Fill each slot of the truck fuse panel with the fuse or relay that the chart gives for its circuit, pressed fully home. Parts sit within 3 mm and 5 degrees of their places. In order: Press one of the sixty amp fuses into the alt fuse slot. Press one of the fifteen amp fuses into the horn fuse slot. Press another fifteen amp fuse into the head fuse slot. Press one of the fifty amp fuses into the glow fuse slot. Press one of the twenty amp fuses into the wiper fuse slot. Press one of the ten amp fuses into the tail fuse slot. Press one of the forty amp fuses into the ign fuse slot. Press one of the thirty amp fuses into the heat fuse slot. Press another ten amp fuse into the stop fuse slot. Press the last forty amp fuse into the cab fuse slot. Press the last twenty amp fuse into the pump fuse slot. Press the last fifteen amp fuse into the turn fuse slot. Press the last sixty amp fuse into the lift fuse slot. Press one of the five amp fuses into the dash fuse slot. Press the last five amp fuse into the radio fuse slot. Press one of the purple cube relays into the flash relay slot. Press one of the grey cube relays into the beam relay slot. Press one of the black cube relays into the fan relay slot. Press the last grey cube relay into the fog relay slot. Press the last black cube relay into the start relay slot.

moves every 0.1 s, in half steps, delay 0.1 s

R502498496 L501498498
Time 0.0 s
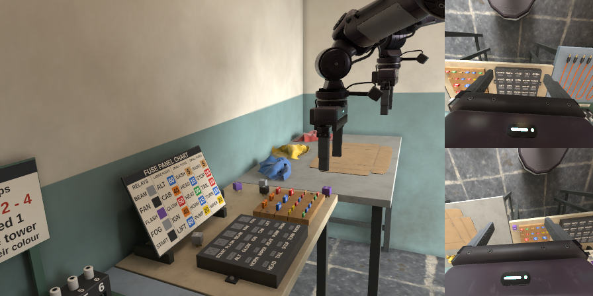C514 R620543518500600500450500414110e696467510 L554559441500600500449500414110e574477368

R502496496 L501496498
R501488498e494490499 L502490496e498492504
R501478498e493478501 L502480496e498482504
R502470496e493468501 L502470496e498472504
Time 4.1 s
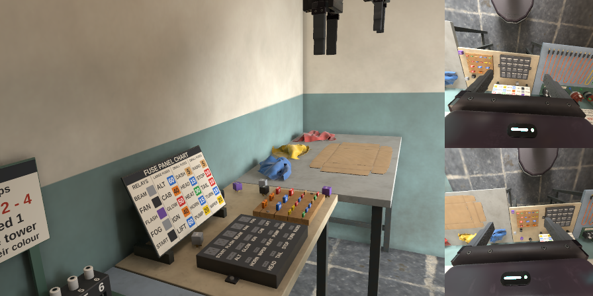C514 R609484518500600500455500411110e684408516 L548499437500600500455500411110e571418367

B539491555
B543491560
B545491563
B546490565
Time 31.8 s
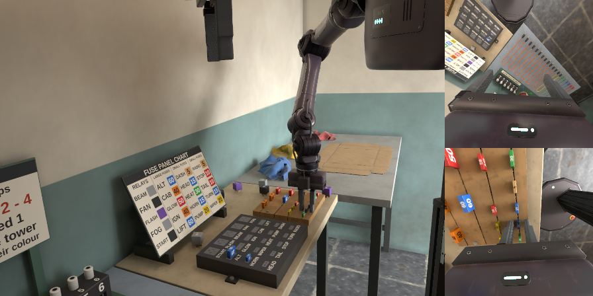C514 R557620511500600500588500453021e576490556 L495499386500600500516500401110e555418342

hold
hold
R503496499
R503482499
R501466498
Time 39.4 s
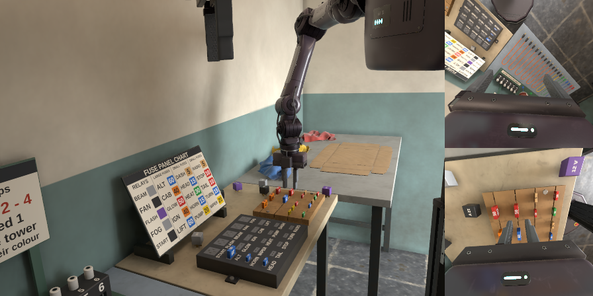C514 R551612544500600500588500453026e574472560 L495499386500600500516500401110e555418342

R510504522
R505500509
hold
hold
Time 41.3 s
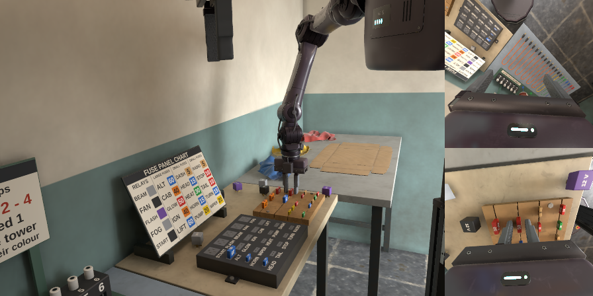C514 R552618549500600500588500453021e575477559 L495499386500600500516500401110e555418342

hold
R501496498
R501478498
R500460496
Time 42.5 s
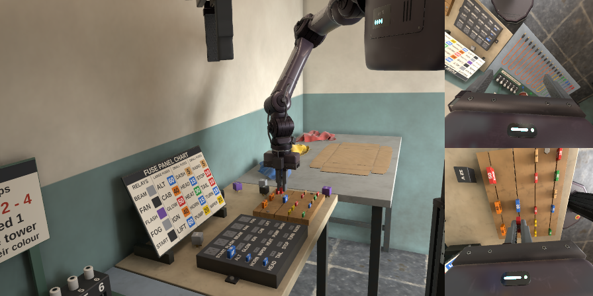C514 R539607524500600500588500453008e573480559 L495499386500600500516500401110e555418342

R438498385
R436498384
R438500385
R438498385
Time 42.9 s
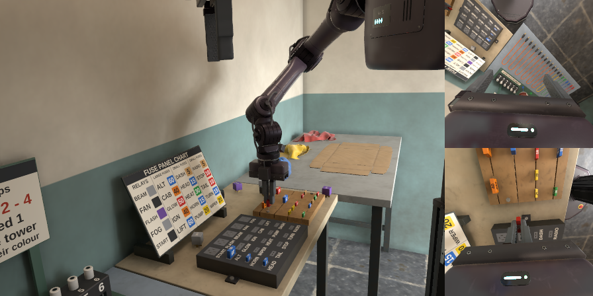C514 R525607498500600500588500453008e566499549 L495499386500600500516500401110e555418342

R439498385
R442498389
R448500400
R455502414
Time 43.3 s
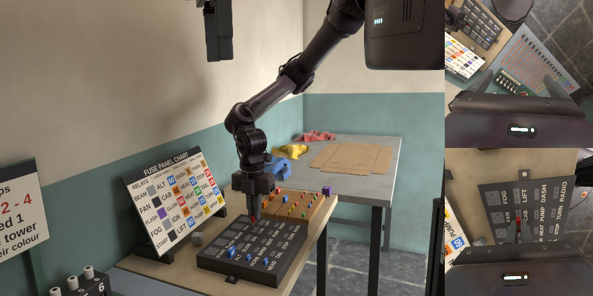C514 R511607473500600500588500452008e554515530 L495499386500600500516500401110e555417342

R465504432
R475506447
R484508467
R491508481499500502500
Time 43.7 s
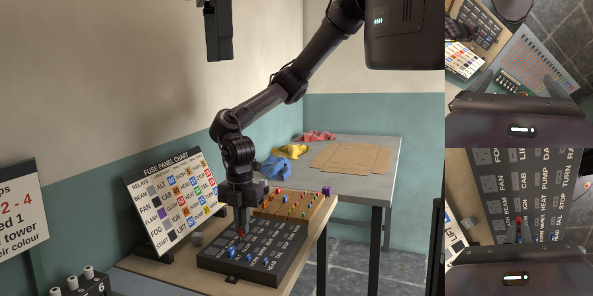C514 R502608457500600500588500453008e546519515 L495499385500600500516500401110e556417342

R497506492
R499502497
hold
R503500499
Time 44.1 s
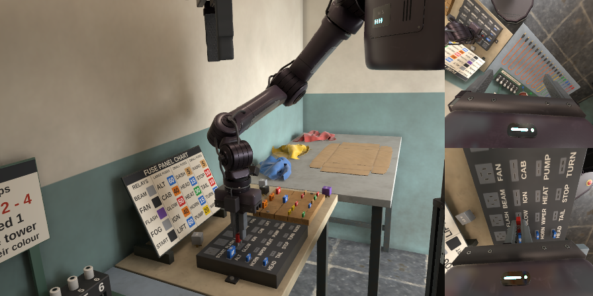C514 R501610454500600500588500453008e545520512 L495499386500600500516500401110e556417342

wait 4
R502498501
R503498503
hold
hold
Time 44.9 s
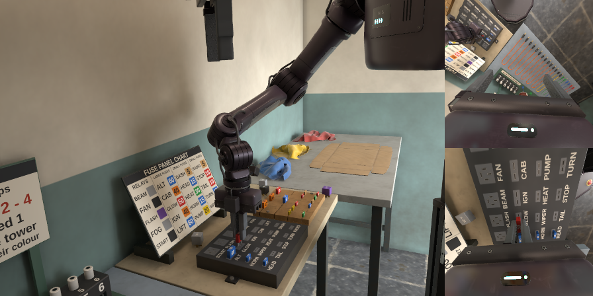C514 R501610455500600500588500453008e545520513 L495499386500600500516500401110e555417342

hold
R503502499
R503508499
R503512499
R504516502
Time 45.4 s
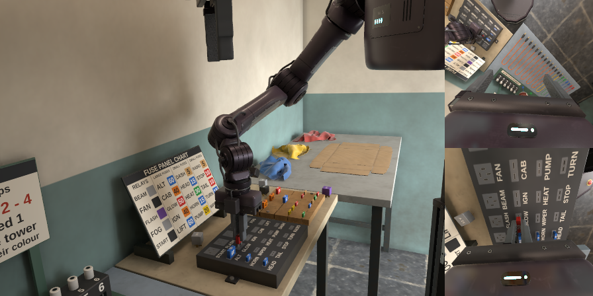C514 R501611455500600500588500452008e545520512 L495499386500600500516500401110e555417342

R505520502
R507524503
R505526502
R504522502
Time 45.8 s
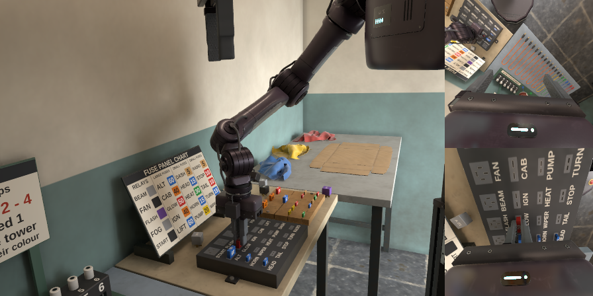C514 R501614455499600500588501453008e546520512 L495499386500600500516500401110e555417342

R504522502
R502520501
R502510501
R502500501
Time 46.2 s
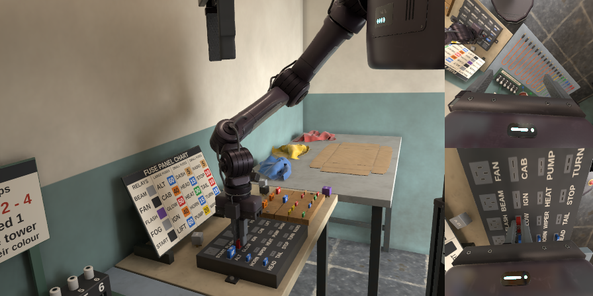C514 R501614455500600500588500453008e545520511 L495499386500600500516500401110e555418342

R502498501
hold
hold
hold
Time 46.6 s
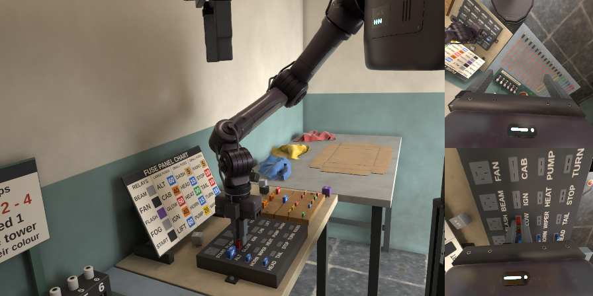C514 R501614455500600500588500453008e545521512 L495499386500600500516500401110e555418342

R502498501500500500512
hold
hold
hold
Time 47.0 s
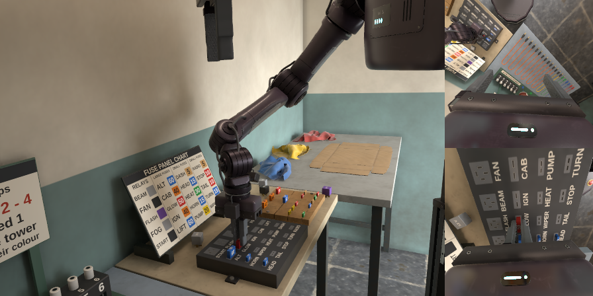C514 R501614455500600500588500453015e545520512 L495499386500600500516500401110e556417342

R503496499
R503484499
R504472502
R510472511
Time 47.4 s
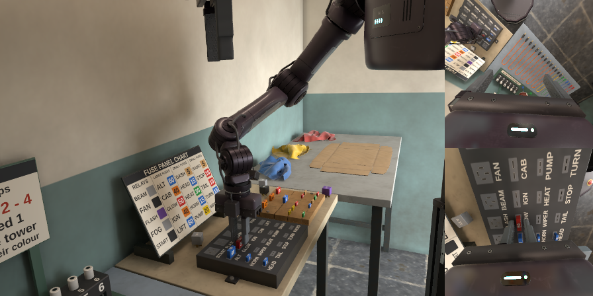C514 R501612455500600500588500453020e545520512 L495499386500600500516500401110e556417342

R521480522500500500503
R539490546
R556496566
R569500581
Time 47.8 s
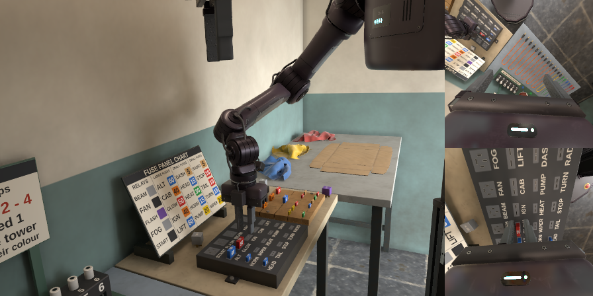C514 R507609462500600500588500453020e549519519 L495499385500600500516500401110e556417342

R573500587
R575500588e547454580
R573500587
R572502585
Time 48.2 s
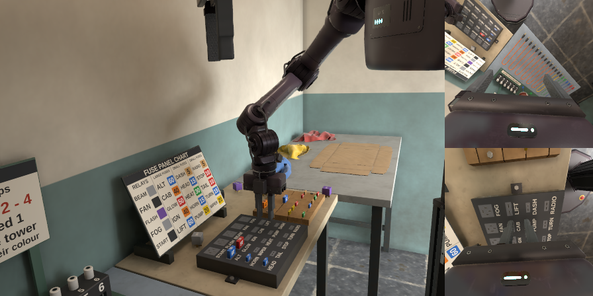C514 R522609482500600500588500453023e560511538 L495499386500600500516500401110e556418342

R570506584
R563512574
R557518565
R545518551
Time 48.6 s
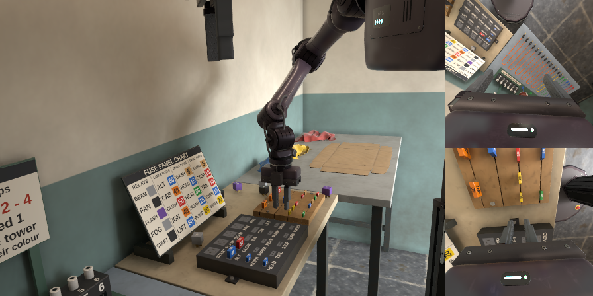C514 R536611499500600500588500453023e569498551 L495499386500600500516500401110e555418342

R535516540
R523514528
R513510515
R508504506
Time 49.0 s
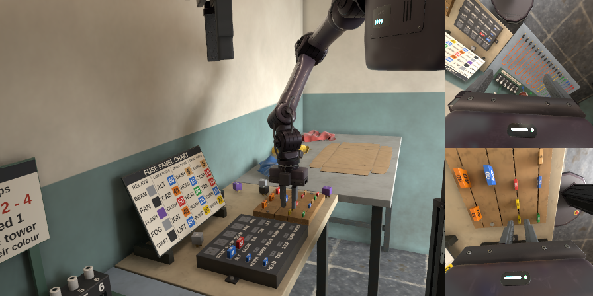C514 R542615508500600500588500453023e573492554 L495499386500600500516500401110e555418342

hold
hold
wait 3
R500498496
hold
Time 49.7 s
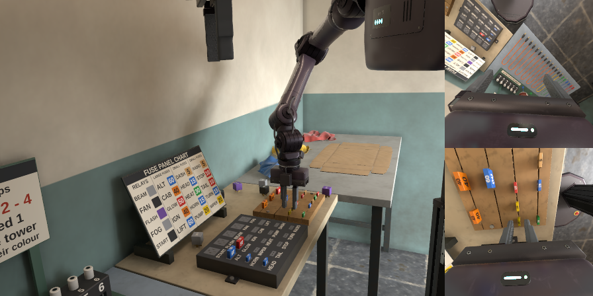C514 R543615508500600500588500453023e573492555 L495499386500600500516500401110e555418342

hold
hold
R503510499
R503520499
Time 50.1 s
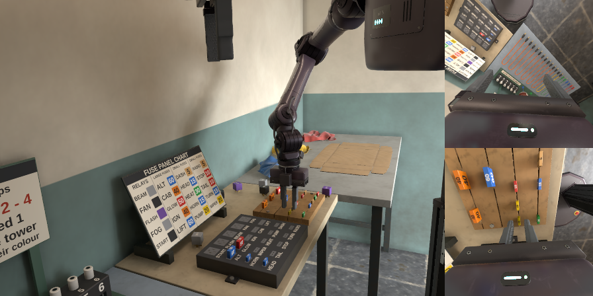C514 R543615508500600500588500453023e573492554 L495499386500600500516500401110e555418342

R503520499
R503514499500500500477
hold
R503500497
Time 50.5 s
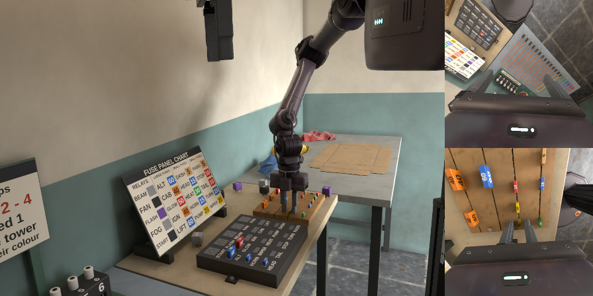C514 R543619508500600500588500453023e573495553 L495499386500600500516500401110e555418342

hold
hold
hold
R503496499
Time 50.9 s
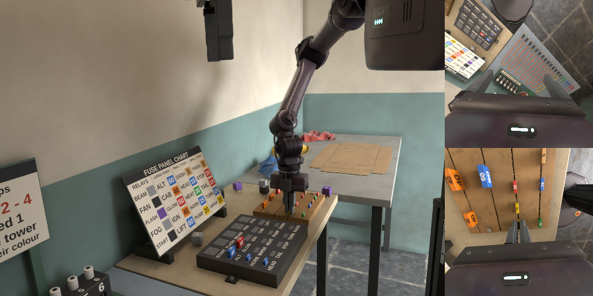C514 R543619508500600500588500453004e573495553 L495499386500600500516500401110e555418342

R503480499
R501464498
R494462489
R486466472
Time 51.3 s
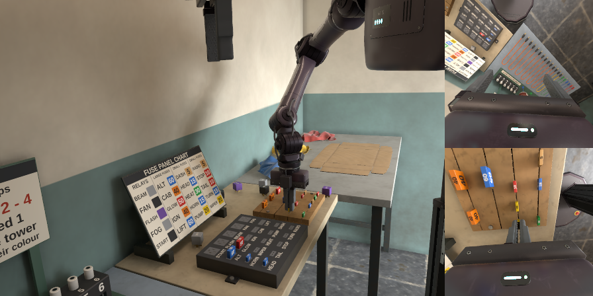C514 R543615508500600500588500453004e573492554 L495499386500600500516500401110e555418342

R473472448
R461482426
R452490411
R448496405
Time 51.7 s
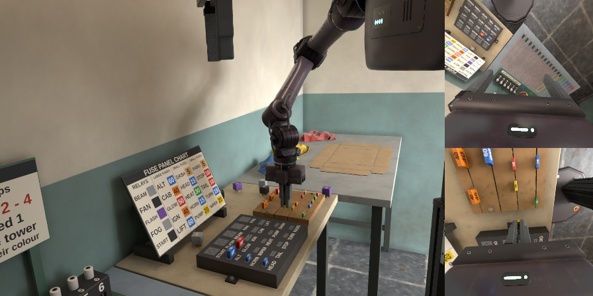C514 R537610497500600499588500453004e570497551 L495499386500600500516500401110e555418342

R446498399
R446498399e447564422
R447498402
R450498406
